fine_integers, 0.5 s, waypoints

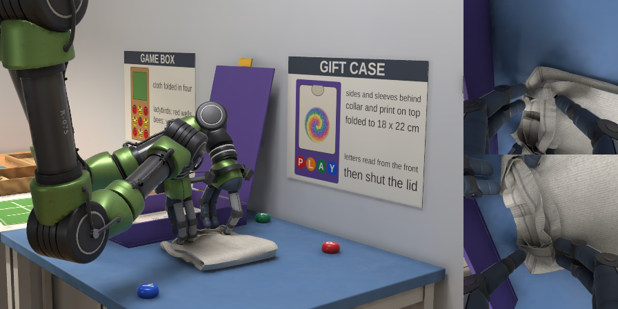R 411 113 39, 12 13 -98, 5 -99 -12, 36, tips 0 -27 146, 12 26 146, -12 26 146. L 513 144 38, -9 7 -99, 32 -94 -10, 36, tips 0 27 145, 12 -26 146, -12 -26 146. Base. Camera -57 -1355 454, 37 92 -16, 93 -37 0
41066,11273,3885,-30074,-674,-1919,3648,0,-2737,14552,1152,2595,14649,-1151,2646,14641,51287,14396,3791,-30097,-5017,1243,3616,0,2702,14512,1151,-2612,14649,-1151,-2637,14646,0,0,0

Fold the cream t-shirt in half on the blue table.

40591,13140,4257,-30092,-937,-1867,3634,0,-2799,14556,1152,2584,14655,-1151,2670,14662,50953,15814,4153,-30190,-5025,1210,3648,0,2767,14496,1152,-2595,14651,-1152,-2645,14637,-4,-2,0
